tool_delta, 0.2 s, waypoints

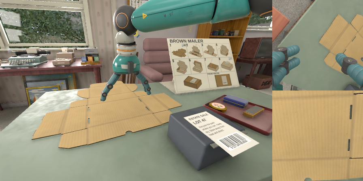R -34 182 391, -4 99 11, 93 -1 36, 126, tips 0 -85 140, 12 84 140, -12 84 140. L -353 73 203, 19 94 28, 54 -34 77, 59, tips 0 39 146, 12 -38 147, -12 -38 147. Base. Camera 250, 0 39 92, 100 0 0

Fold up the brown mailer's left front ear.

R499500507t500506503i500496503m500496503 L500500500500500500501t500500500i500500500m500500500
